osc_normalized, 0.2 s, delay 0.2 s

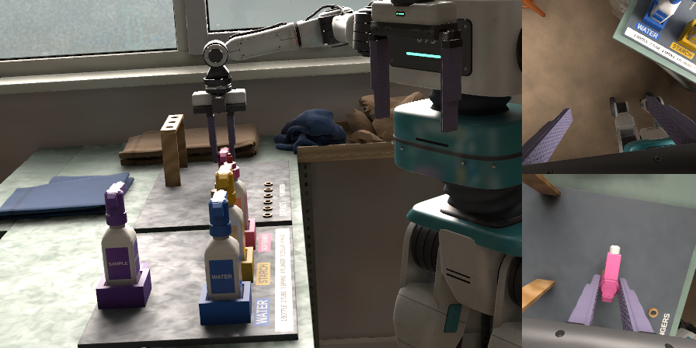R 161 -697 71, 0 0 -100, -81 58 0, 31. L 361 187 333, 0 0 -100, 0 -100 0, 128. Base. Camera 1236 1092 610, -53 -80 -27, -82 57 -6

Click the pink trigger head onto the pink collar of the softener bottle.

[0.000, 0.000, 0.072, 0.000, 0.000, 0.000, 0.69, 0.000, 0.000, 0.000, 0.000, 0.000, 0.000, -1.00, 0.000, 0.000, 0.000]
